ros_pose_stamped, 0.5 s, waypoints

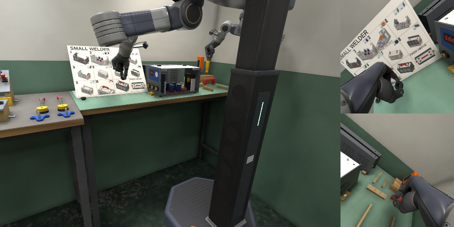R 463 -316 1037, 0 0 -100, 100 -1 0, 0, tips 12 38 123, 19 47 124, 7 44 68, -10 41 60, -21 40 55. L 449 328 939, 1 1 -100, -100 -6 -1, 11, tips 15 -29 124, 15 -65 125, 7 -44 63, -10 -42 56, -22 -41 52. Base. Camera -550 689 1104, 78 -53 -34, -55 -83 5
right_pose: {position: {x: 0.4633, y: -0.3162, z: 1.0372}, orientation: {x: -0.709, y: -0.705, z: 0.000, w: 0.002}}
right_gripper: {position: 0.0000}
right_thumb: {thumb_x: 0.0121, thumb_y: 0.0381, thumb_z: 0.1235}
right_index: {index_x: 0.0189, index_y: 0.0471, index_z: 0.1243}
right_middle: {middle_x: 0.0067, middle_y: 0.0440, middle_z: 0.0681}
right_ring: {ring_x: -0.0097, ring_y: 0.0415, ring_z: 0.0602}
right_little: {little_x: -0.0211, little_y: 0.0405, little_z: 0.0546}
left_pose: {position: {x: 0.4494, y: 0.3284, z: 0.9393}, orientation: {x: -0.729, y: 0.685, z: 0.000, w: 0.006}}
left_gripper: {position: 0.0106}
left_thumb: {thumb_x: 0.0150, thumb_y: -0.0287, thumb_z: 0.1242}
left_index: {index_x: 0.0150, index_y: -0.0647, index_z: 0.1252}
left_middle: {middle_x: 0.0067, middle_y: -0.0439, middle_z: 0.0629}
left_ring: {ring_x: -0.0102, ring_y: -0.0420, ring_z: 0.0561}
left_little: {little_x: -0.0217, little_y: -0.0409, little_z: 0.0516}
base: {forward: 0.0000, left: 0.0000, turn_left: 0.000}

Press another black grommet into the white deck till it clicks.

right_pose: {position: {x: 0.4633, y: -0.3162, z: 1.0371}, orientation: {x: -0.709, y: -0.705, z: 0.001, w: 0.002}}
right_thumb: {thumb_x: 0.0141, thumb_y: 0.0411, thumb_z: 0.1225}
right_index: {index_x: 0.0189, index_y: 0.0490, index_z: 0.1243}
right_middle: {middle_x: 0.0067, middle_y: 0.0440, middle_z: 0.0682}
right_ring: {ring_x: -0.0099, ring_y: 0.0413, ring_z: 0.0596}
right_little: {little_x: -0.0206, little_y: 0.0405, little_z: 0.0547}
left_pose: {position: {x: 0.4336, y: 0.2229, z: 0.9989}, orientation: {x: -0.678, y: 0.735, z: 0.000, w: -0.001}}
left_gripper: {position: 0.0000}
left_thumb: {thumb_x: 0.0161, thumb_y: -0.0427, thumb_z: 0.1205}
left_index: {index_x: 0.0170, index_y: -0.0507, index_z: 0.1212}
left_middle: {middle_x: 0.0068, middle_y: -0.0448, middle_z: 0.0624}
left_ring: {ring_x: -0.0101, ring_y: -0.0436, ring_z: 0.0554}
left_little: {little_x: -0.0216, little_y: -0.0417, little_z: 0.0508}
base: {forward: 0.0000, left: -0.0001, turn_left: 0.000}
